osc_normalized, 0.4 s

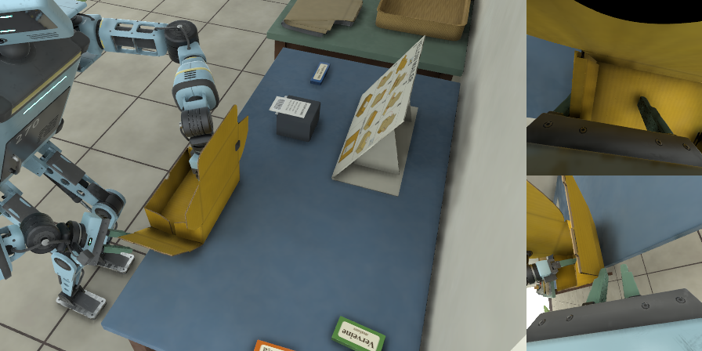R 501 -214 828, 55 54 -64, -5 -74 -67, 23. L 603 73 795, 18 -3 -98, -4 -100 3, 88. Base. Camera 1040 -701 1755, -24 64 -73, 94 35 -1

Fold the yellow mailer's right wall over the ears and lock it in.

[0.212, 0.103, 0.228, -0.058, 0.137, 0.088, -0.01, 0.000, 0.000, 0.000, 0.000, 0.000, 0.000, -0.60, 0.000, 0.000, 0.000]
